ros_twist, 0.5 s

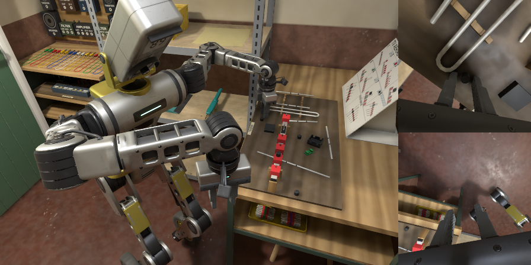R 455 -50 1011, 0 0 -100, -54 -84 0, 35. L 169 523 844, 0 0 -100, 84 -55 0, 27. Base. Camera 743 -359 1547, -60 52 -61, 68 73 -5

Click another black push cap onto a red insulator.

right_twist: {linear: {x: 0.000, y: 0.000, z: 0.000}, angular: {x: 0.00, y: 0.00, z: 0.00}}
right_gripper: {position: 0.035}
left_twist: {linear: {x: 0.011, y: -0.002, z: 0.031}, angular: {x: 0.00, y: 0.00, z: -0.06}}
left_gripper: {position: 0.000}
cmd_vel: {linear: {x: 0.000, y: 0.000}, angular: {z: 0.000}}
